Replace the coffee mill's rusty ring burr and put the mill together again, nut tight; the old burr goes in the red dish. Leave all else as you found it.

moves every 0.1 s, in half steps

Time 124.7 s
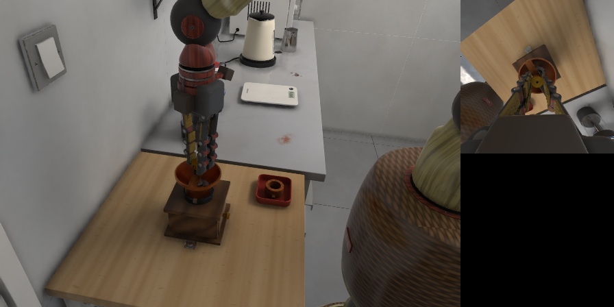C535 R490605396500600500421500561026e574472390

R502496502502620500500
R502496502500620500500
R502496502500618500500
R502498502502618500500
R502498502502618500500
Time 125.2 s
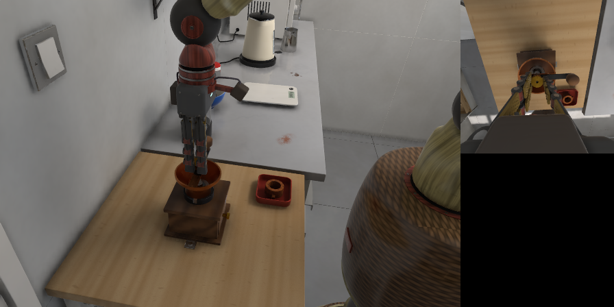C535 R491605396500600500531500595026e574472390

R502498504502618500500
R502498504502620500500
R502498504502620500500
R502498504502618500500
R502498504502618500500
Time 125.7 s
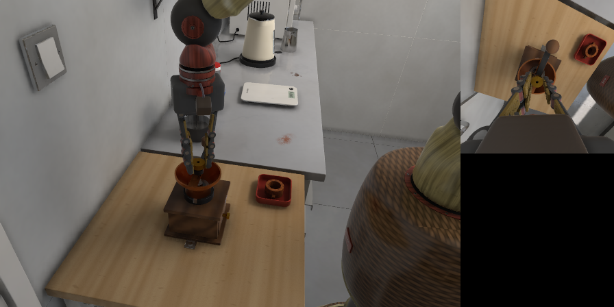C535 R490605396500600500597500524026e574472390

R502498504502618500500
R502498504500618500500
R502498504500620500500
R502498504502620500500
R502498504502618498500
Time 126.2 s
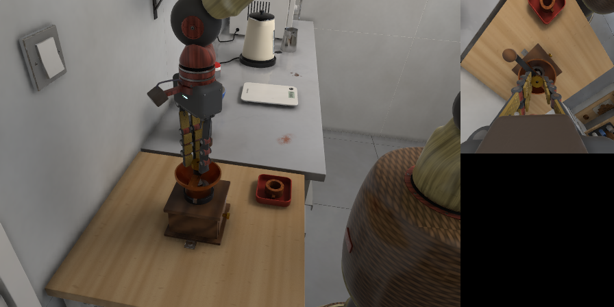C535 R490605396500600500563500423026e574472390

R502498504500610500500
R502498504500568500500
R502498504500524500500
hold
hold
R504498504500500500510
